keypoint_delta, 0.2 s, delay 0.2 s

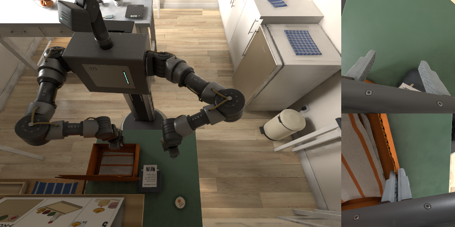R -305 932 265, 0 100 0, 0 0 100, 2. L 5 853 212, 0 100 0, 34 0 -94, 80. Base. Camera 994, 0 89 46, 100 0 0

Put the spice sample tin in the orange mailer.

R514500558499500506499500497 L500500501 B500500500
